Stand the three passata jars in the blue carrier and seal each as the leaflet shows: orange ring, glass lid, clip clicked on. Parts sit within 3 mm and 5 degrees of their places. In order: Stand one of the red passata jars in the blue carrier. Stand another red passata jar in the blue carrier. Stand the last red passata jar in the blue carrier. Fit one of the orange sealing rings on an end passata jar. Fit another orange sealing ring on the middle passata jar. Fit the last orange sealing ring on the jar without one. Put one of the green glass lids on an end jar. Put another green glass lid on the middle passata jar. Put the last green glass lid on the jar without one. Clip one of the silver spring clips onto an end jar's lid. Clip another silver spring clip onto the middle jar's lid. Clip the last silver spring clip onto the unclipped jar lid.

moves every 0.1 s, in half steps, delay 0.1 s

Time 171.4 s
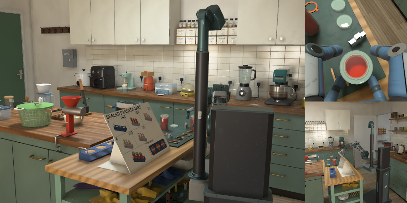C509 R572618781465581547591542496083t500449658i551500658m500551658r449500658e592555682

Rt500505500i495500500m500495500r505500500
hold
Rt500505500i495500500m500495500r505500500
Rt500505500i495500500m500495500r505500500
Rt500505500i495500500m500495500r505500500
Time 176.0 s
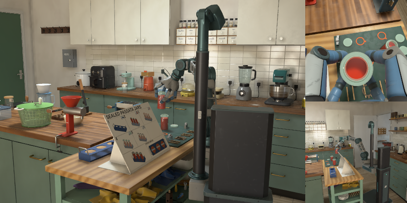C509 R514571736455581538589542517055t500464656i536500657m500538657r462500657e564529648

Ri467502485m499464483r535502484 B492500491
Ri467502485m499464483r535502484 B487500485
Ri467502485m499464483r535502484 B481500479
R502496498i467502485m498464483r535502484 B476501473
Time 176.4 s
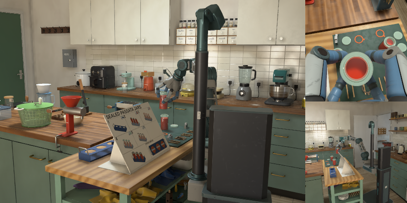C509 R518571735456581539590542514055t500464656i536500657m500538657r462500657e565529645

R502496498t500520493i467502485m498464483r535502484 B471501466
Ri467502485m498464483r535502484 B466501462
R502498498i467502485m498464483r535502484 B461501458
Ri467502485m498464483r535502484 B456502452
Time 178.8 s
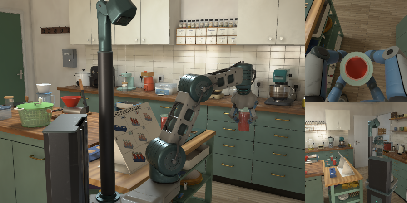C509 R604571603523581554543541420055t500464656i536500657m500538657r462500657e536529531

R498498502i468503485m498464482r535503483 B445504442
Ri468503485m498463482r535503483 B449504446
Ri468503485m498463482r535503483 B453503451
Ri468503485m498463482r535503483 B457503457
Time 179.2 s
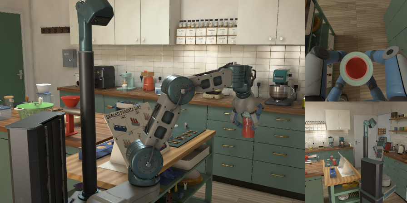C509 R600571577533581549527541413055t500464656i536500657m500538657r462500657e519529519

Ri468503485m498463482r535503483 B462502461
R500498500i468503485m498463482r536503483 B467502467
Ri468503485m498463482r536503483 B472502474
Ri468503485m498463482r536503483 B477501480
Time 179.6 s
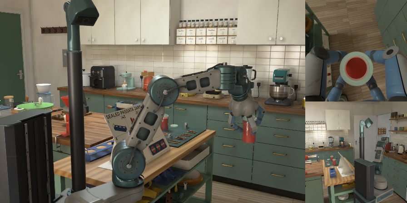C509 R595571560539581544515541410055t500464656i536500657m500538657r462500657e506529512

R500500502i468503486m498463482r536503483 B482501487
R499500504i468503486m498463482r536503483 B487501491
Ri468503486m498463482r536503483 B492501495
Ri468503486m497463482r536503483 B496501500
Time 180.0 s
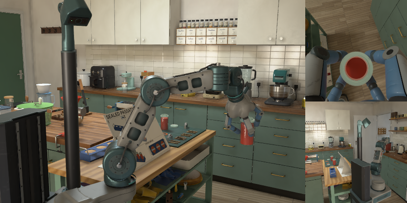C509 R591571555541581542511541410055t500464656i536500657m500538657r462500657e500529511

Ri468503486m497463482r536503483 B493501509
Ri468503486m497463482r536503483 B483500523
R493496503t500519494i468503486m497463482r536503483 B472499542
Ri468503486m497463482r536503483 B463498560
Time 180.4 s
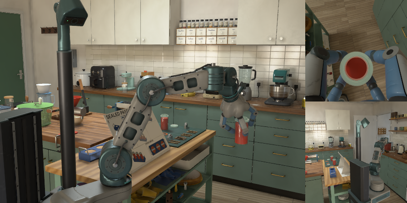C509 R587572559540581543513542410055t500464656i536500657m500538657r462500657e495529514

R492496507i468503485m497463481r536503482 B457497571
R496496501500500500500i468503485m497463481r536503482 B452496577
Ri468503485m497463481r536503482 B449495579
Ri468503485m497463481r536503482 B449495577
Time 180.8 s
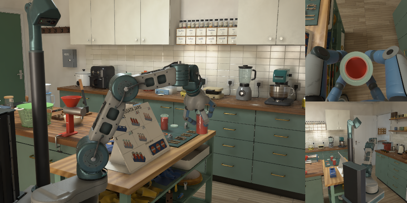C509 R547571598530581551532542415055t500464657i536500657m500538657r462500657e471529532

Ri468503485m497463481r536503482 B452495571
Ri468503485m497463481r536503482 B457496561
R503498497i468503485m497463481r536503482 B464497549
Ri468503485m497463481r536503482 B474497535
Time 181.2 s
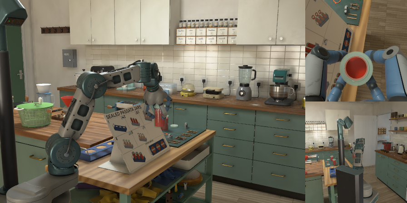C509 R503571627520581555548541423055t500464657i536500657m500538657r462500657e441529547

R505500495i468503485m497463481r536503482 B485498520
R507500497i468503485m497463481r536503482
R509500496i468503485m497463481r536503482
Ri468503485m497463481r536503482
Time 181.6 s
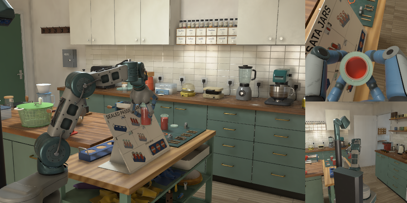C509 R491571632517581556552541425055t500464657i536500657m500538657r462500657e429529550

Ri469503485m497463481r536503482
Ri469503485m497463481r536503482
Ri469503485m497463481r536503482
Ri469503486m497463481r536503482
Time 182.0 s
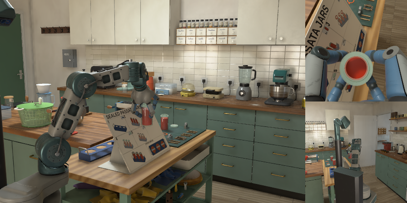C509 R491571632517581556552541425055t500464657i536500657m500538657r462500657e430529550

Ri469503486m497463481r536503482
Ri469503486m497463481r536503482
Ri469503486m497463481r536503482
Ri469504486m497463481r536503482 B500500500
R498488498i469504486m497463481r536503482
R498474498i469504486m497463481r536503482
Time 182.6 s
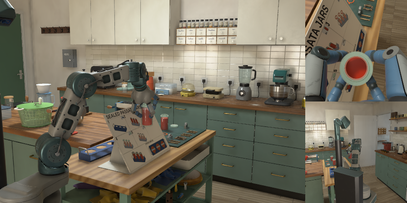C509 R491571632516581556552541425055t500464657i536500657m500538657r462500657e430529550

R497458493i469504486m497463481r536503482
R490450490i469504486m497463481r537503482
R471448484i469504486m497462481r537503482
R447452480500498500500i469504486m497462481r537503482
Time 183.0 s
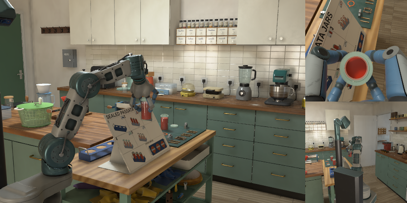C509 R490562630517581556552541425055t500464657i536500657m500538657r462500657e433529548

R421452479500496500500t500518494i469504486m497462481r537503482
R406454480500496500500i469504486m497462481r537503482
R399458485498494502500i469504486m497462481r537503482
R396464490498494502500i469504486m497462481r537503482
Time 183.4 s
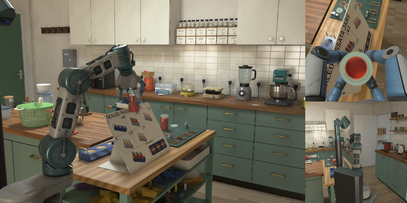C509 R472552626516581557554541426055t500464657i536500657m500538657r462500657e425525543

R397474503498492502500i469504486m497462481r537503482
R392484516498490502500i469504486m497462481r537504482
R402500538498490500500i469504486m497462481r537504482
R417516556498490500500i469504487m497462481r537504482
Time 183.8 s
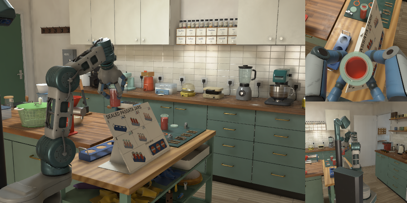C509 R450547628512582556558540429055t500464657i536500657m500538657r462500657e415523540

R435530574498490500500i469504487m497462481r537504482
R459540585498492500500i469504487m497462481r537504482
R480548594500492500500i469504486m497462481r537504482
R494550597500494500500i469504486m497462481r537504482
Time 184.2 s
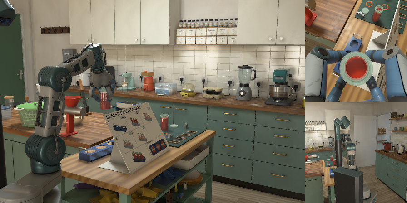C509 R438555645508583555563539433055t500464657i537500657m500538657r462500657e406524548

R507556593500496500500i469504486m497462481r537504482
R511562590500496498500i469504486m497462480r537504481
R513570585500496498500i469504486m497462480r537504481
R514578577502498498500i469504486m497462480r537504481
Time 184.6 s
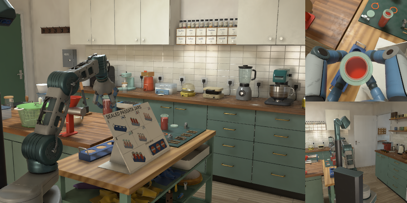C509 R439568665506584555565538435055t500464657i537500657m500538657r462500657e409529564

R513588564502498498500i469504487m497462481r537504482e501538551
R509592553i469504487m497462481r537504482e499534545
R506592540i469504486m497462480r537504481e497526534
R507586526502500500500i469504486m497462480r537504481e497522524
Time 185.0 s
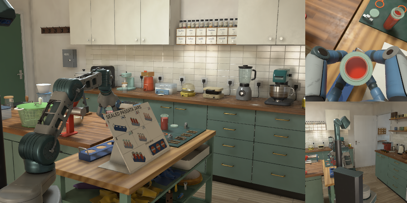C509 R440587678505584555566538436055t500464657i537500657m500538657r462500657e411538576

R505570513i469504486m497462480r537504481
R503552507i469504487m497462481r537504482
R502542502500500498500i469504487m497462481r537504482
R502538502i469504486m496462480r537504481
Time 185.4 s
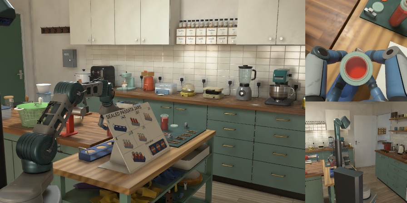C509 R441602681504583555566539436055t500464657i537500657m500538657r462500657e410541580

R500524502i469504486m496462480r537504481
R500508500i469504486m496462480r537504481
Ri469504486m496462480r537504481
R500498498i469504486m496462480r537504481
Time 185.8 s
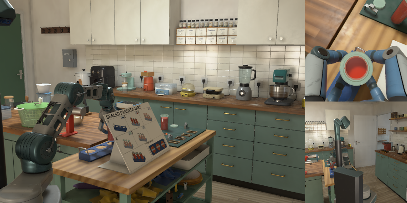C509 R441606682505583555566538436055t500464657i537500657m500538657r462500657e410542581

Ri469504486m496462480r537504481
R500504498i469504486m496462480r537504481
R500512498i469504486m496462480r537504481
R500524498502500502500i469504486m496462480r537504481
R500534498i470504486m496462480r537504481
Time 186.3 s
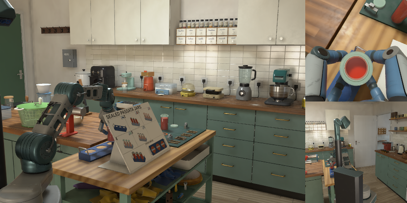C509 R441608682505583555566538436055t500464657i537500657m500538657r462500657e410543581

R500536498i470504486m496462480r537504481
R500534498i470504486m496462480r537504481
R500526498i470504487m496462481r537504481
R500516498i470504487m496462481r537504481
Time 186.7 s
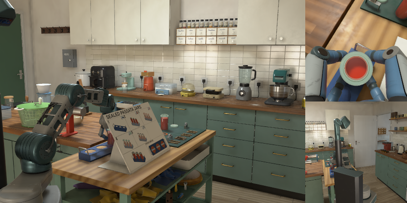C509 R441616682504583556566539436055t500464657i537500657m500538657r462500657e411544582

R500506500i470504487m496462481r537504481
Ri470504486m496462480r537504481
Ri470504486m496463481r537504481
Ri470504487m496463481r537504481
R500500498t500515495i474503489m497467485r533503485
Rt500506498i489502496m498486495r514502495
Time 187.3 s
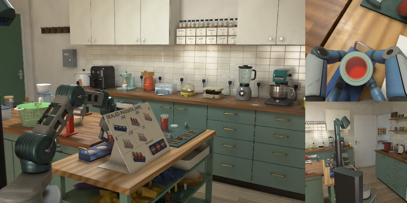C509 R441618682504583556566539436055t500464657i537500657m500538657r462500657e411545582

Rt500499500i501500500m500501500r499500500
Rt500497500i503500500m500503500r497500500
Rt500496500i504500500m500504500r496500500
Rt500491500i508500500m500508500r492500500
Ri508500500m500508500r492500500
Ri505500500m500504500r495500500
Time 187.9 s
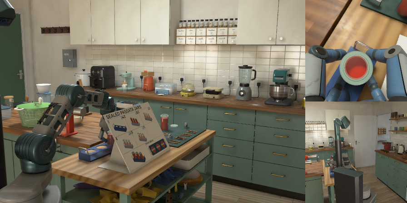C509 R441618682504583555566539436065t500458657i542500657m500543657r457500657e411545582

Rr499500500
hold
hold
R498482500
R498460500
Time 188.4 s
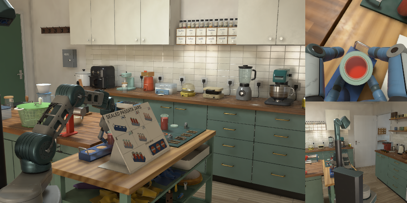C509 R441618682504583556566539436075t500453657i547500657m500547657r453500657e411545582

R499430496
R498410489t500496500i505500500m500504500r495500500
R494396470
R487394448
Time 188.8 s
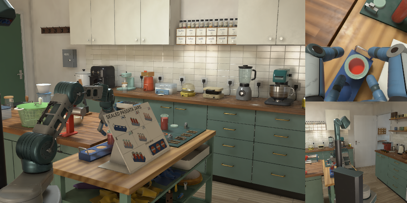C509 R441605681504583556566539436076t500452657i547500657m500547657r453500657e410541579

R484398429500502498500e465450435
R487402419501506496500e454452429
R494402425504510493500
R508400434506514491500
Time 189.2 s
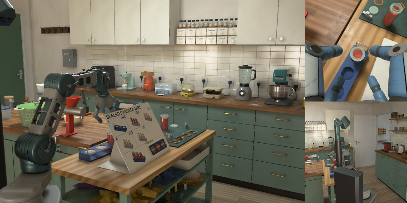C509 R438582667507582557565539435082t500449657i551500657m500551657r449500657e403530566

R526402446506518491500
R540406455508522491500
R563418462508526491500
R583430467507528495500
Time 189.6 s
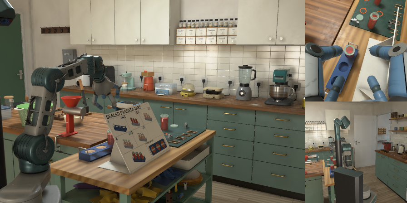C509 R443561655520578560559539430082t500449657i551500657m500551657r448500657e397525554

R598454470506528499500
R607480470506528501500
R608508466503526503500
R603532461503524505500e533506501
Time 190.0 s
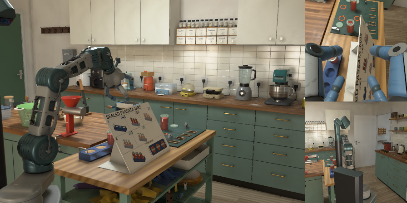C509 R460551649532575558546541422082t500449657i551500657m500551657r448500657e403525554

R593556456505520505500e520502492
R577570453505518505500
R561566456503514503500
R547556461502510502500
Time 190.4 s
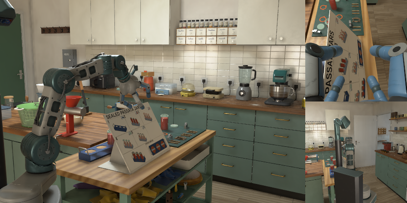C509 R483561639539574554530546416083t500449657i551500657m500551657r448500657e408526553

R533540470502506502500
R523526480
R513512488
hold
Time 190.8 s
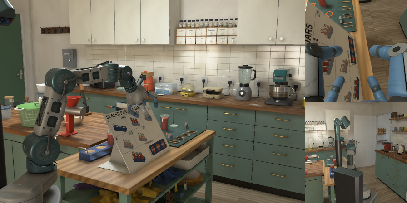C509 R491571632540574553525547416083t500449657i551500657m500551657r448500657e410526551

hold
hold
hold
B502500496
B509500486
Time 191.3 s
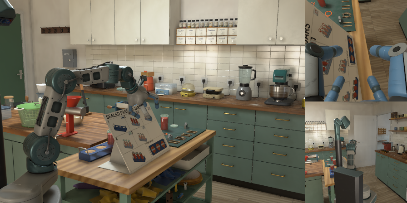C509 R492571632540574553525547415083t500449657i551500657m500551657r448500657e410526551

B519500472
R509502498 B529499457
R507502495 B536498445
B541498438
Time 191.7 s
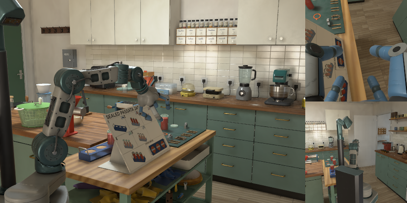C509 R510571623545574550518547414083t500449657i551500657m500551657r448500657e423526548

B545497434
B547497431
R503500497500502500500 B547497432
R500498498 B544497437
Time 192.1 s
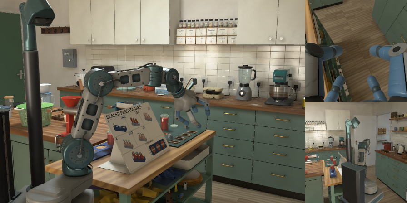C509 R553571592554574539500547412083t500449657i551500657m500551657r448500657e452525537

B538498444
B531499455
R495498503 B523499467
B513499480
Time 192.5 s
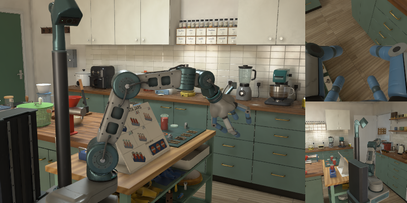C509 R585571559560574529483547413083t500449657i551500657m500551657r448500657e476526524

R495498503 B505500495
R492498507500498500500 B504500504
B508500509
R505502497500500500500 B513500514
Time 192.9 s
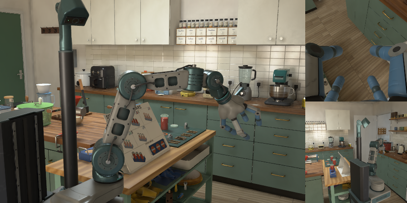C509 R590571554561574528482547414083t500449657i551500657m500551657r448500657e480525521

B518500519
B522500525
B527501531
R500500500 B532501536
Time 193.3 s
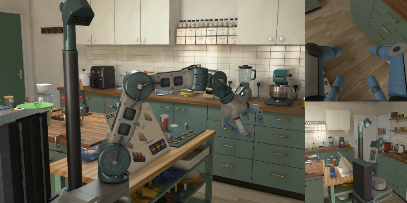C509 R594571560559574531486547413083t500449657i551500657m500551657r448500657e486525521

R500500502 B536501538
B540501542
B545502548
B549502553
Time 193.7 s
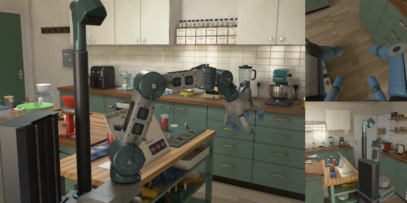C509 R599571575555574538496547412083t500449657i551500657m500551657r448500657e497525524

B552503556
R500500500 B555503559
B558504562
B561504564
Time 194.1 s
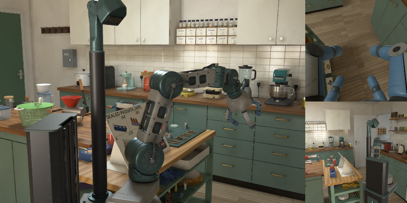C509 R604571597548574547512547413083t500449657i551500657m500551657r448500657e512525530

B564504566
B566505568
B567505571
R498500502 B569505571
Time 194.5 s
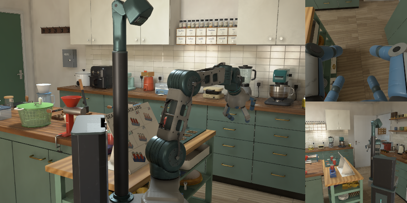C509 R605571626537574556530547417083t500449657i551500657m500551657r448500657e529525540

B571505571
B572505574
B572506575
R498500502 B573506575
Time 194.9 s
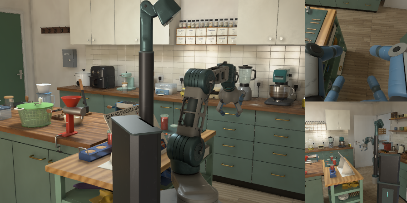C509 R600571656524574563548547426083t500449657i551500657m500551657r448500657e545525555

B573506573
B572505573
B571505573
B571505573
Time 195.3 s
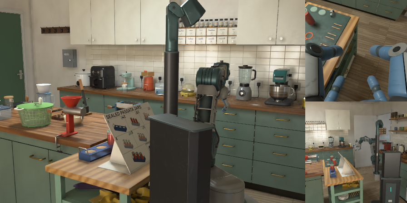C509 R586571686508574566564547439083t500449657i551500657m500551657r448500657e557525575

B570505572
B568505570
B565505568
B563505565
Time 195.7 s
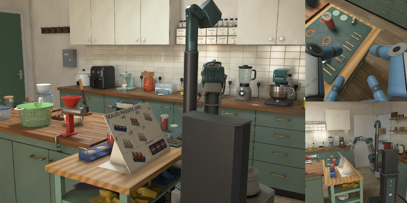C509 R568571711493574566576547455083t500449657i551500657m500551657r448500657e564525596

B561505562
R502500500 B558504558
B555504554
B552504552
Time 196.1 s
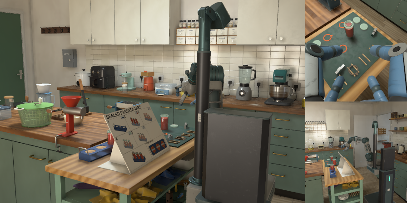C509 R549571726481574564583547470083t500449657i551500657m500551657r448500657e566525615

B549503548
B545503542
R502500500 B540502538
B536502533
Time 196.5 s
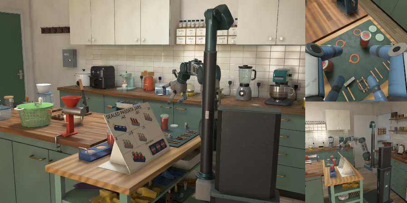C509 R527571739469574559587547486083t500449657i551500657m500551657r448500657e565525631

B532502528
B528501524
B523501518
R504498501 B518501514
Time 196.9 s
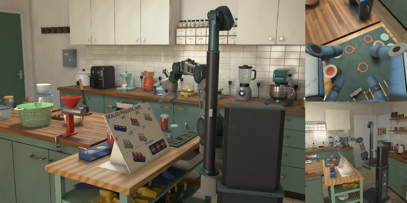C509 R513571744463574556588547496083t500449657i551500657m500551657r448500657e563526641

B513501510
B509501506
hold
hold
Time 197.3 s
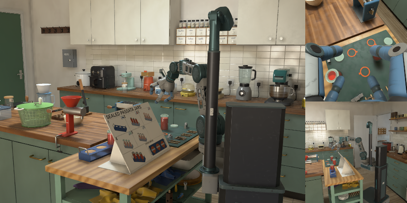C509 R509571747461574554588547499083t500449657i551500657m500551657r448500657e562525646

hold
hold
hold
hold
